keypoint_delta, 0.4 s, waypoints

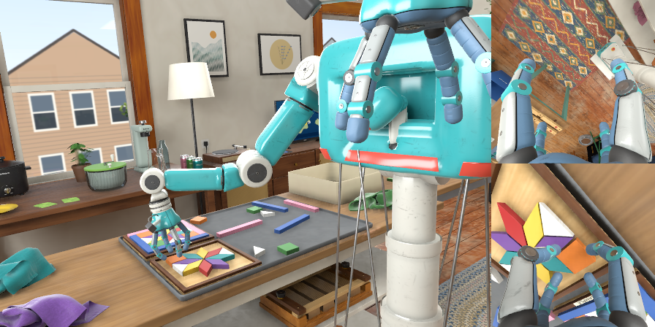R -236 429 1021, 19 98 -4, -55 14 83, 52, tips 0 -32 123, 33 0 123, 0 33 123, -33 0 123. L 140 31 323, 0 100 -1, -59 1 81, 126, tips 0 73 123, 73 0 123, 0 -73 123, -73 0 123. Base. Camera 479, -1 18 98, 100 7 0

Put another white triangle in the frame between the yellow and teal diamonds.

R566486586461503472509501502t500500500i500500500m500500500r499500500 L500500500
